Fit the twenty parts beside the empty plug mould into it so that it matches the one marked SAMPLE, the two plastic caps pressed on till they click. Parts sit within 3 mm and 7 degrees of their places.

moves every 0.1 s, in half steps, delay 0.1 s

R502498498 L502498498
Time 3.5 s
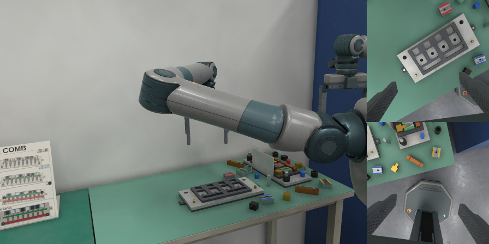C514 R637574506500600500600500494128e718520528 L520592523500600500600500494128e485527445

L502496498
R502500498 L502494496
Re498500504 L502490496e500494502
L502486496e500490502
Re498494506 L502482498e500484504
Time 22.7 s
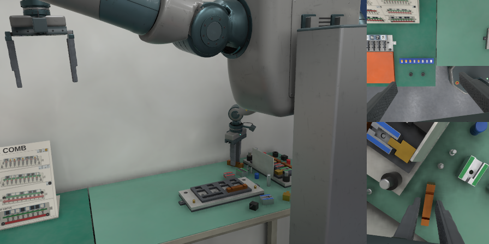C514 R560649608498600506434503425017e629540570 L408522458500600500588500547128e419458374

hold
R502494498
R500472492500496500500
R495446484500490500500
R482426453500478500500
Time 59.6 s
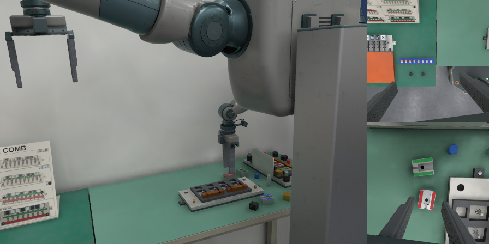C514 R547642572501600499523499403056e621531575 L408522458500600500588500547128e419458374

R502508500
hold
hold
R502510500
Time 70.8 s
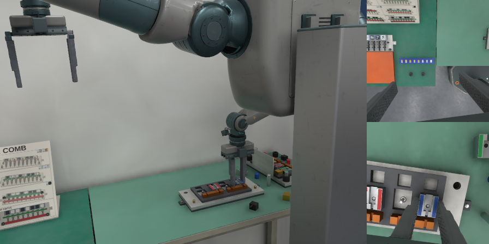C514 R552644542500600500594500534036e627547567 L408522458500600500588500547128e419458374

R502500500500500500506
hold
R504486498
R506464498
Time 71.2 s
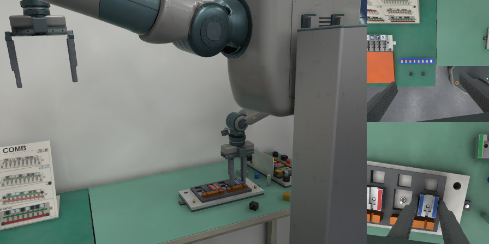C514 R552644542500600500594500534042e627547567 L408522458500600500588500547128e419458374

R528444499500504502500
R558438500500508502500
R594446502500512500500
R620458501500514500514
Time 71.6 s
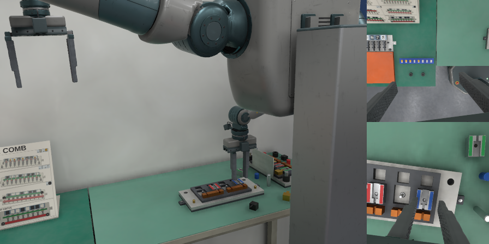C514 R557635542500600501595500531042e637541568 L408522458501600500588500547128e419458374

R634474501498514500500e627454485
R642484499498514500500e633452475
R644492500500516500500e633450465
R644496500500516500500
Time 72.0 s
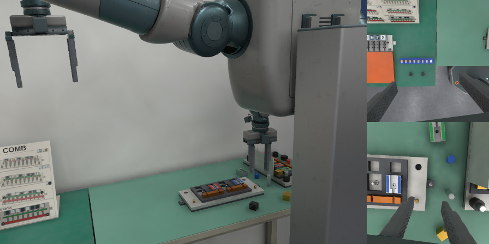C514 R577631542499600500597500524056e654535566 L408521458500600500588500547128e419458374

R644498502500516500500
R644500502500516498500
R644502500498518498500
R642504499500516500500
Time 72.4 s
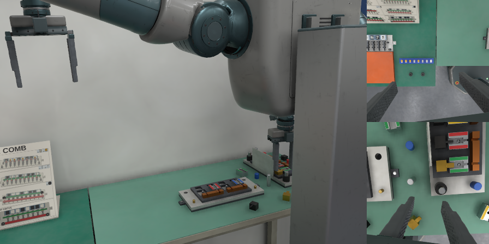C514 R603630542499600500599500514056e678526557 L408521458500600500588500547128e419458374

R642510501500516500500
R642518501500516500500
R630532501500516500500
R612548498500514500500
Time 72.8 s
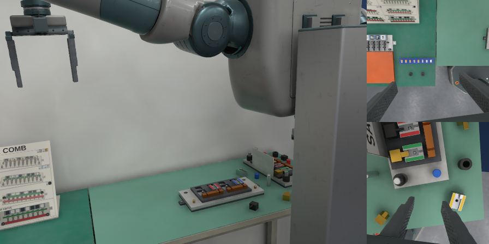C514 R630633542499600500600501503056e699512541 L408521458500600500588500547128e419458374

R580556499500512500500
R548556500
R522542499500504500500
R508524498
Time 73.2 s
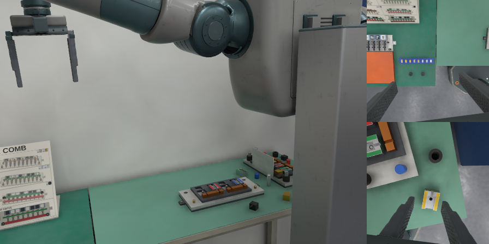C514 R643641542499600500600501497056e701511539 L408521458500600500588500547128e419458374

hold
hold
hold
R500500498
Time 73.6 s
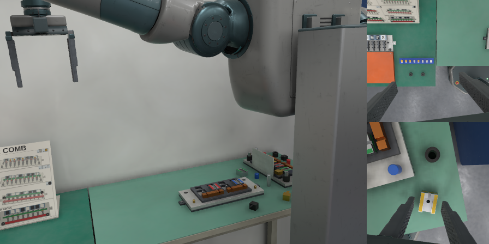C514 R644644542499600500600501496056e700513539 L408521458500600500588500547128e419458374

R500510498500502500500
R502520498
R502524498
R500520498
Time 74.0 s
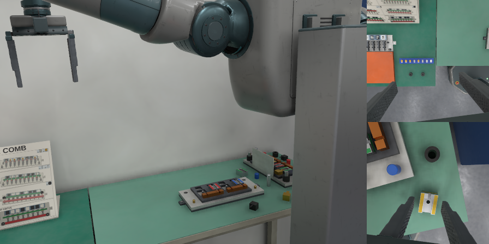C514 R644647542499600500600501495056e699515540 L408521458500600500588500547128e419458374

hold
R502504500500502500460
R502500498500502500460
R500500498500500500460
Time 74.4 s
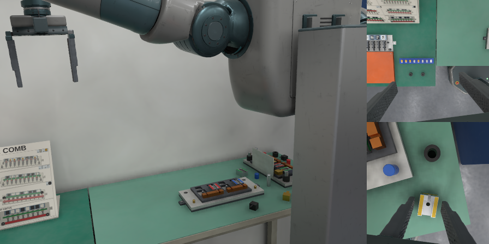C514 R644649542499600500600501495041e699516540 L408521458500600500588500547128e419458374

hold
R500496498500500500500
R496474498500508500500
R490446498500520500500
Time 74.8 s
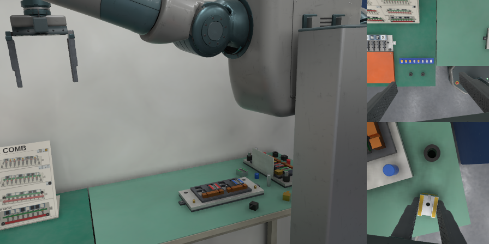C514 R644648542499600499600500494036e699516540 L408521458500600500588500547128e419458374

R466422499502540500500e510466498
R438414496500558500500
R408426492500572500500
R390444492500580500500
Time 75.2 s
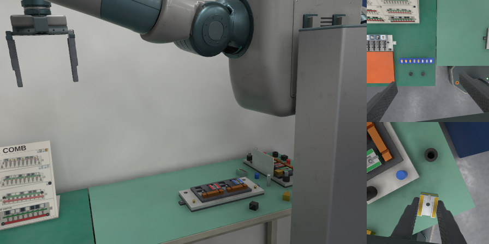C514 R637636542500600500595500469036e700511540 L408521458500600500588500547128e419458374

R378464493500584500500
R374476493500588500500
R374486491500590500500
R374494491500590500500
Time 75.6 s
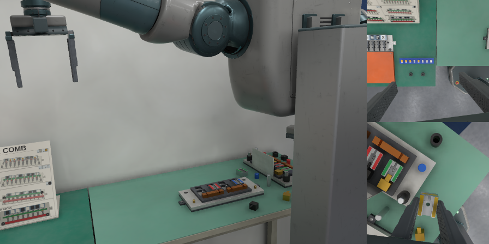C514 R616630541500600500567500426036e691520547 L408521458500600500588500547128e419458374

R372496489500592502500e400584542
R372498491502592502500e395584536
R372498491502594502500e391584528
R372498491502594502500e387584520
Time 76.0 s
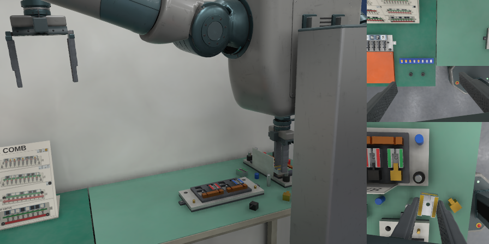C514 R590630540500600500511500401036e670538556 L408521458500600500588500547128e419458374

R372498491502592502500
R374498491500592502500
R374498491500590502500
R374496491500588500500
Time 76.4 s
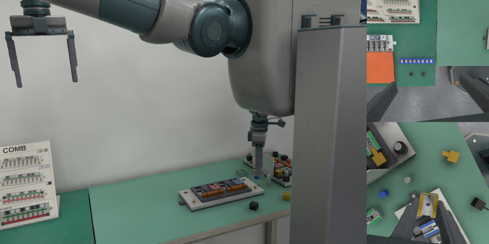C514 R568630539500600500456500410036e650553557 L408521458500600500588500547128e419458374

R374498491502586500500
R376500491502584500500
R392512492502580502500
R416526495502572502500
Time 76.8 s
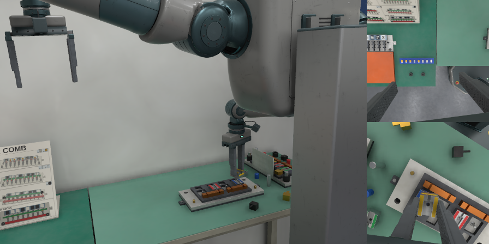C514 R548630538501600500421501439036e634562555 L408522458500600500588500547128e419458374

R450540496502552502500
R478544497502530502500
R496532500502514502500
R502516500
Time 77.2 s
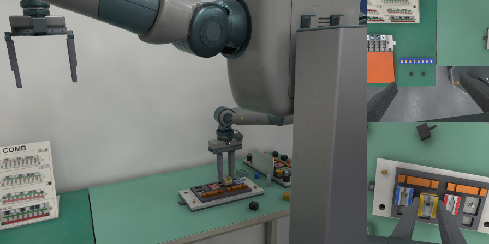C514 R539637537500600501406501465036e623570548 L408522458500600500588500547128e419458374

hold
hold
hold
hold
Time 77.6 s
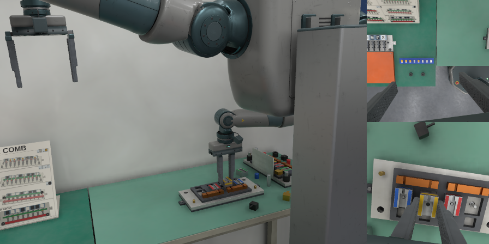C514 R539639537500600501406500466036e623571547 L408522458500600500588500547128e419458374

R504498500
R504500498498500500500
R504504498
R504508498
R502510498
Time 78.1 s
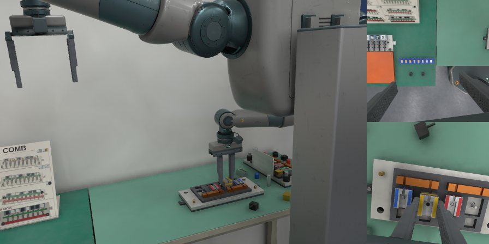C514 R539639537500600500406500466036e623571547 L408522458500600500588500547128e419458374

R502510498
R502510500
R504512500
R504512500
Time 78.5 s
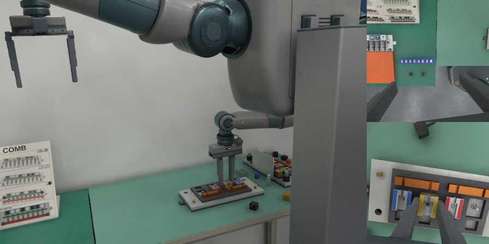C514 R539641537500600500406500466036e623572547 L408522458500600500588500547128e419458374

R502512500
hold
hold
hold
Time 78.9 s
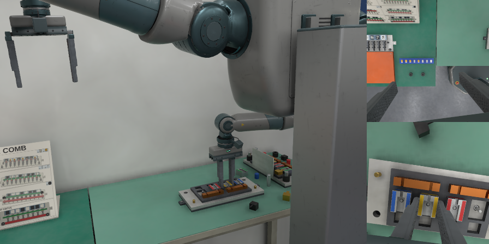C514 R539644537501600500406501466036e623572546 L408522458500600500588500547128e419458374

R502502498500500500510
R502502498500500500506
hold
hold
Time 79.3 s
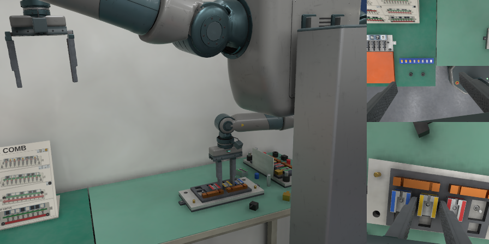C514 R539644537501600500406501466042e623572546 L408522458500600500588500547128e419458374

R504484500
R506460504e501482518
R517442525500498500500
R534438559500494500500
